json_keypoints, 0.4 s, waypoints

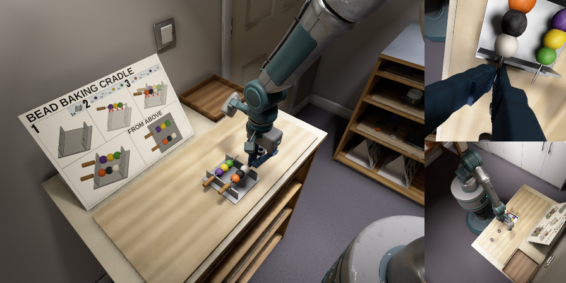R 451 -190 57, 1 1 -100, 97 -25 1, 2. Camera 306 313 661, 35 -61 -71, -88 -48 -2
{"arm": {"points": [449.8, -191.0, 177.0, 440.3, -187.4, 56.9, 461.4, -193.0, 57.1]}}

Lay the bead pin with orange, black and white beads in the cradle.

{"arm": {"points": [449.6, -191.4, 155.0, 441.2, -187.7, 34.9, 460.6, -192.8, 35.1]}}
